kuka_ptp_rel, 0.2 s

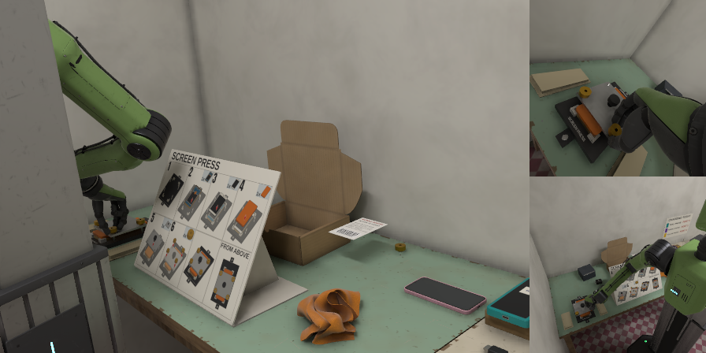R joints -23 39 102 -80 98, 295 -465 52, 0 1 -100, 14 -99 -1, 24, tips 14 27 124, 24 65 125, 6 66 125, -10 41 57. Torso joints 805. Base. Camera -927 370 528, 61 -75 -26, -79 -60 -10

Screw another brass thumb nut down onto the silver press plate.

PTP_REL {A1 -8.41, A2 5.95, A3 0.79, A4 19.60, A5 -11.16}
GRIP(22.6)
SET_middle({middle_x 0.0, middle_y -1.3, middle_z -0.2})
